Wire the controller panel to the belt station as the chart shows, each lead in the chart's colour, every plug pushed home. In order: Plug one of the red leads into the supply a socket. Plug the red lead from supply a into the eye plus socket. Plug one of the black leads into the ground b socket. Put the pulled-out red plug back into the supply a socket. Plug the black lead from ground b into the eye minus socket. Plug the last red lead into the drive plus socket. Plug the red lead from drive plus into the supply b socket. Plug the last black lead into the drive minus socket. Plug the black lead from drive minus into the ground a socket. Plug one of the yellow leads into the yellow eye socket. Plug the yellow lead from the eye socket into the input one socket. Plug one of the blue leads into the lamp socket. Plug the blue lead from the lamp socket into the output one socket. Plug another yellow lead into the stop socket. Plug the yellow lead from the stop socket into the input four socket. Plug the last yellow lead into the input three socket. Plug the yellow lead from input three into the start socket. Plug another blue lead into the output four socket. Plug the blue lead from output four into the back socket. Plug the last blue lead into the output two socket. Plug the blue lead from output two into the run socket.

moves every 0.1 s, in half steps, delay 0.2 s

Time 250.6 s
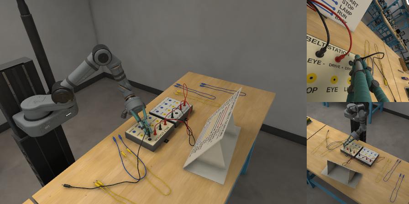C534 R483686457542549424525413458014e430595505

R500508500
R500508500
R500510500502500501500
R500510500
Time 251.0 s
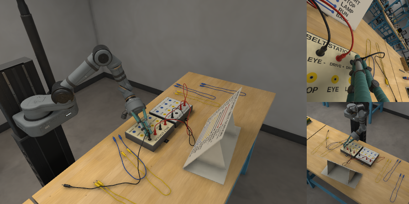C534 R483688457542550424526414457014e431596505

R498508499
hold
hold
hold
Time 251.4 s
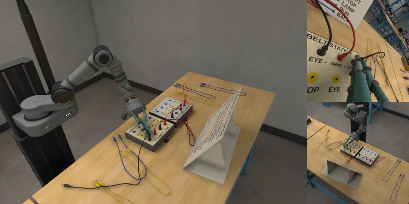C534 R484688457542551425526414456014e431597505

R498504499511500509500
R498504499525500516500
R497504498531502518500
R497502498531502518500
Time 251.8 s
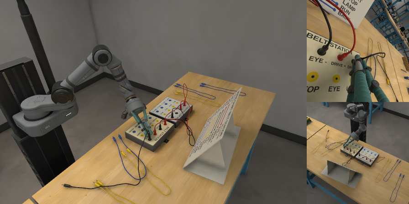C534 R484689457540556427529417452014e431595504

R498502499527500517500
R498502499527500517500
R498502499528500519500
R498504499526500515500
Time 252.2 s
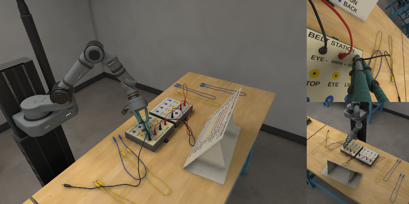C534 R484689457530578445539437433014e425585492

R498510499
R497518501498500499500
R496522502
R496524502
